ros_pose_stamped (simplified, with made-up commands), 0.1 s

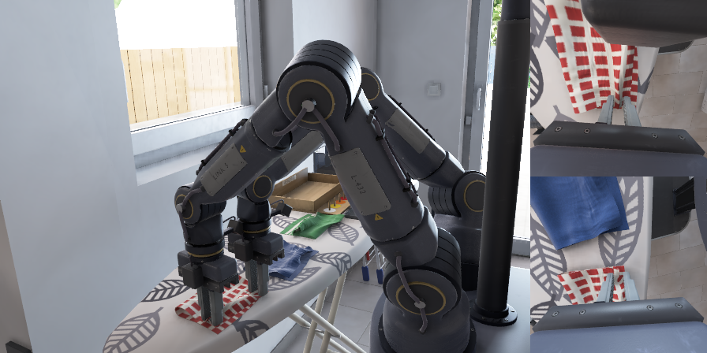R 389 165 936, 0 0 -100, -98 18 0, 17. L 413 290 936, 0 -1 -100, -98 19 0, 17. Base. Camera -66 877 1399, 49 -83 -26, -86 -50 -5
right_pose: {position: {x: 0.3893, y: 0.1652, z: 0.9358}, orientation: {x: -0.641, y: 0.767, z: -0.001, w: 0.000}}
right_gripper: {position: 0.0168}
left_pose: {position: {x: 0.4132, y: 0.2902, z: 0.9357}, orientation: {x: 0.637, y: -0.771, z: 0.002, w: 0.003}}
left_gripper: {position: 0.0173}
base: {forward: 0.0000, left: 0.0000, turn_left: 0.000}

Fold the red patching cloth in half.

right_pose: {position: {x: 0.3879, y: 0.1653, z: 0.9360}, orientation: {x: -0.641, y: 0.767, z: -0.002, w: 0.000}}
right_gripper: {position: 0.0193}
left_pose: {position: {x: 0.4119, y: 0.2897, z: 0.9358}, orientation: {x: 0.637, y: -0.771, z: 0.001, w: 0.003}}
left_gripper: {position: 0.0197}
base: {forward: 0.0000, left: -0.0001, turn_left: 0.000}
